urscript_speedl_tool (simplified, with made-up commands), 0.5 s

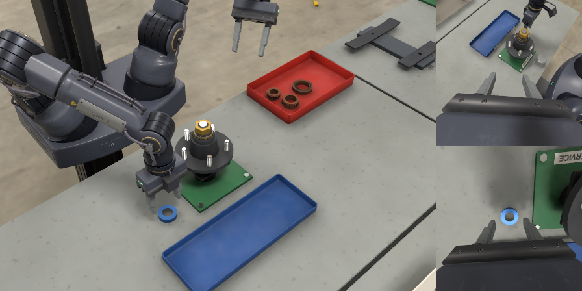R -135 938 757, 0 100 -1, 76 0 65, 61. L 71 724 1077, -19 77 -61, -95 0 30, 58. Base. Camera 994, -1 70 71, 100 1 0

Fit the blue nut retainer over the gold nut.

right: speedl(in_tool([0.000, 0.000, 0.014, 0.00, 0.00, 0.00]), a=5)
right: rq_move(114)
left: speedl(in_tool([0.000, 0.000, 0.000, 0.00, 0.00, 0.00]), a=5)
left: rq_move(120)
set_base([0.000, 0.000, 0.000])
